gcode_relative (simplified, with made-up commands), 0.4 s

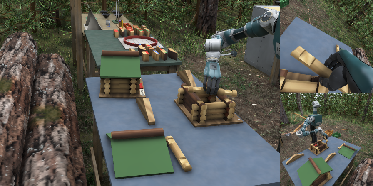R 384 -79 187, 1 0 -100, 33 94 0, 28, tips 16 25 124, 21 68 125, 4 68 125, -12 67 122, -28 64 109. Base. Camera 1099 1201 789, -24 -88 -41, -97 24 4

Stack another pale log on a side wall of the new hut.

G91 G1 X-32.8 Y-25.5 Z-19.0 A-0.2 B0.3 C14.2 S12.7
M100 (thumb) -1.5 -0.9 0.0
